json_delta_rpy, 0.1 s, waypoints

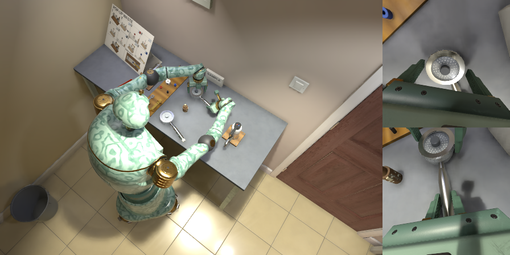R 640 1 19, 0 62 -79, 100 0 -1, 26. L 645 136 45, 0 1 -100, 81 -58 -1, 101. Base. Camera -88 -553 1456, 33 32 -89, 74 -67 3

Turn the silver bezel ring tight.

{"right": {"position": {"x": -0.2, "y": -0.2, "z": 0.3}, "rotation": {"roll": 0.0, "pitch": 0.1, "yaw": 0.1}, "grip": 0.13}, "left": {"position": {"x": -0.2, "y": 0.0, "z": -0.8}, "rotation": {"roll": -0.3, "pitch": -0.3, "yaw": 27.0}}, "base": {"forward": -0.2, "left": 0.7, "turn_left": 0.0}}
